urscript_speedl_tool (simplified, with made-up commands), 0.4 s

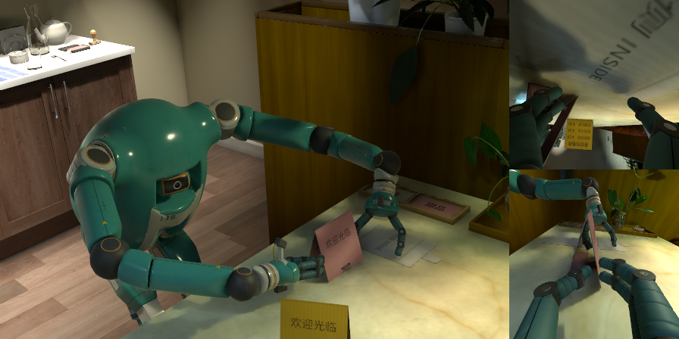R 89 869 1342, 72 21 66, 69 -19 -70, 10, tips 0 -12 145, 12 15 146, -12 14 147. L 262 912 1460, -23 74 -63, 95 1 -33, 93, tips 0 58 145, 12 -53 146, -12 -52 146. Base. Camera 1687, -3 41 91, 100 7 0

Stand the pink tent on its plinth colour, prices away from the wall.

right: speedl(in_tool([-0.001, 0.011, -0.100, 0.00, 0.00, 0.00]), a=5)
right: rq_move(236)
right: set_thumb([0.000, 0.000, 0.000])
right: set_index([0.000, 0.000, 0.000])
right: set_middle([0.000, 0.000, 0.000])
left: speedl(in_tool([-0.030, -0.032, -0.085, 0.14, 0.24, 0.23]), a=5)
left: rq_move(124)
left: set_thumb([0.000, -0.025, 0.001])
left: set_index([0.000, 0.037, 0.000])
left: set_middle([0.000, 0.039, 0.000])
set_base([0.000, 0.000, 0.000])
